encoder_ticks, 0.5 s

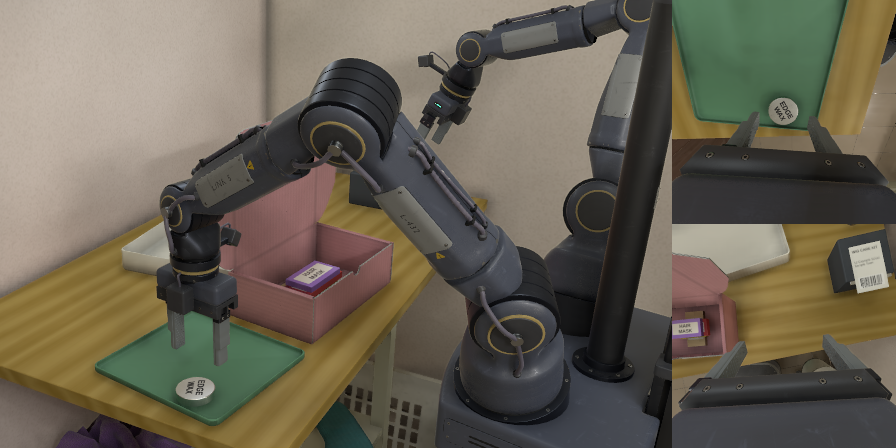R joints -11 0 -18 106 -19 48 -4, 450 -320 1081, 41 1 -91, 4 -100 0, 110. L joints 30 29 19 96 -35 57 -82, 461 350 918, 0 0 -100, -100 -4 0, 70. Torso joints 512. Base. Camera -207 1039 1504, 50 -78 -38, -83 -55 4
1923,2048,1840,3257,1829,2596,2002,110,2387,2374,2264,3144,1654,2693,1120,70,512,0,0,2048

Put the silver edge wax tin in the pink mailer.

1923,2048,1840,3257,1828,2596,2003,110,2399,2374,2261,3140,1654,2689,1104,70,512,0,0,2048
